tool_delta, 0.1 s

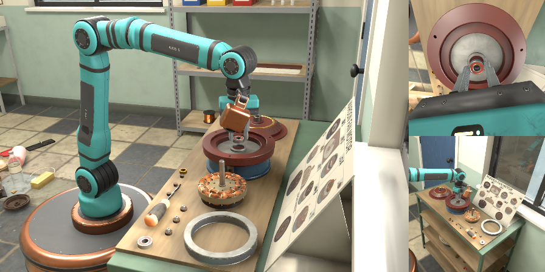R 84 507 1108, 0 100 0, 100 0 5, 34. Base. Camera 620, -1 41 91, 100 4 0

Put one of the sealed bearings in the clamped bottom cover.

R499500505500500500466 B500500500
